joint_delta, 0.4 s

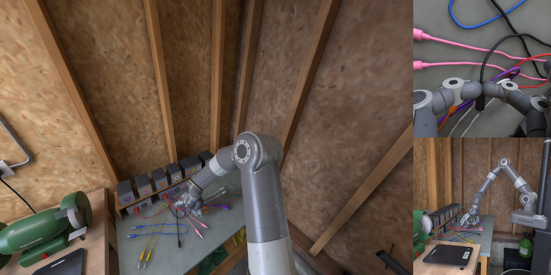R joints 8 36 31 120 -43 23 -8, 546 182 50, 17 15 -97, 60 77 22, 0, tips 0 -13 157, 30 96 176, 0 9 160, -30 95 176. Torso joints 751. Base. Camera 30 147 846, 86 -9 -49, -11 -99 0

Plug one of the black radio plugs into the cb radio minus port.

R654589642426457605137500t500511493i500500500m500482488r500500500 B500500500
